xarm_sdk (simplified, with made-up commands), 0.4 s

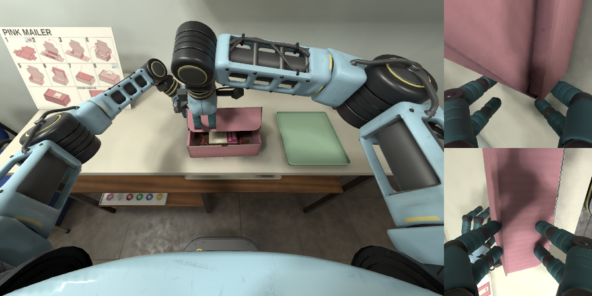R 466 46 942, 37 2 -93, -93 -4 -37, 41, tips 19 -29 131, 19 29 131, -19 29 131, -19 -29 131. L 616 82 807, 3 -61 -79, -4 79 -61, 46, tips 19 31 131, 19 -31 131, -19 -30 131, -19 30 131. Base. Head 0 56. Camera 125 1 1280, 55 0 -83, 0 -100 0
right.set_servo_cartesian([466.4, 45.7, 942.3, -158.0, 0.1, -87.7])
right.set_gripper_position(316)
right.move_thumb(18.9, -28.9, 131.2)
right.move_index(18.6, 28.7, 130.6)
right.move_middle(-18.6, 28.8, 130.8)
right.move_ring(-18.6, -28.8, 130.7)
left.set_servo_cartesian([616.1, 82.4, 807.1, -142.2, 0.1, -176.8])
left.set_gripper_position(352)
left.move_thumb(18.8, 31.2, 131.3)
left.move_index(18.6, -31.3, 131.5)
left.move_middle(-18.6, -30.4, 131.3)
left.move_ring(-18.6, 30.4, 130.8)
base.move(0.0, 0.0, 0.0)
head.move(-0.1, 56.2)

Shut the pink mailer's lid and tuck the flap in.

right.set_servo_cartesian([474.1, 46.3, 892.5, -155.4, -0.1, -87.8])
right.set_gripper_position(319)
right.move_index(18.6, 28.8, 130.7)
right.move_middle(-18.6, 28.8, 130.9)
right.move_ring(-18.6, -28.4, 130.8)
left.set_servo_cartesian([616.3, 82.3, 806.9, -142.2, 0.0, -176.8])
left.set_gripper_position(351)
left.move_thumb(17.7, 31.1, 130.3)
left.move_index(18.6, -31.2, 131.5)
left.move_middle(-18.6, -30.4, 131.4)
left.move_ring(-18.6, 30.4, 130.9)
base.move(-0.1, 0.2, 0.0)
